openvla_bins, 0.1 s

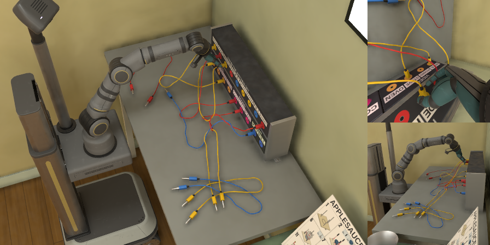R 147 -249 2030, 73 52 44, -25 -39 89, 19, tips 13 18 105, 13 61 105, 6 37 62. Base. Camera 1580, -2 -64 -77

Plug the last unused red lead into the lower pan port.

114 126 128 133 139 141 57 128 128 128 128 128 128 128 128 128 128 128 128
